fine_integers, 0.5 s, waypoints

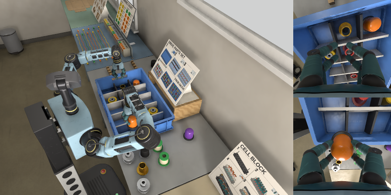R 346 -104 217, 1 -1 -100, 98 -21 1, 39, tips 19 -27 130, 19 28 131, -19 27 131, -19 -26 131. L 507 344 189, 0 0 -100, 90 -43 0, 19, tips 19 17 131, 19 -18 131, -19 -17 131, -19 18 131. Base. Camera -63 -874 1241, 40 60 -69, 82 -57 -1
34637,-10386,21725,24350,19638,-21,3903,1896,-2708,13014,1857,2816,13093,-1857,2690,13077,-1857,-2644,13068,50700,34420,18928,-26537,-16806,20,1886,1856,1731,13108,1857,-1775,13078,-1857,-1702,13077,-1857,1763,13130,0,0,0

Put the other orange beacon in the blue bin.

32041,-5435,14883,24445,19734,9,2452,1833,-621,12307,1857,-511,11733,-1857,-481,11732,-1857,412,11831,50695,34476,18912,-26542,-16808,29,1886,1857,1731,13108,1857,-1775,13078,-1857,-1702,13077,-1857,1763,13130,9,7,-2
